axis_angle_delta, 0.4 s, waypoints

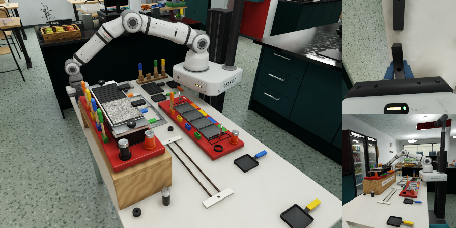R 690 -295 60, 0 0 -100, -97 23 0, 21. Base. Camera 1110 808 719, -59 -58 -56, -70 72 0

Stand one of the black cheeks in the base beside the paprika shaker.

position: -4.7 3.0 9.6; rotation: 0.04 0.01 -1.00 5.8; gripper: 0.1
base: 0.0 0.0 0.0
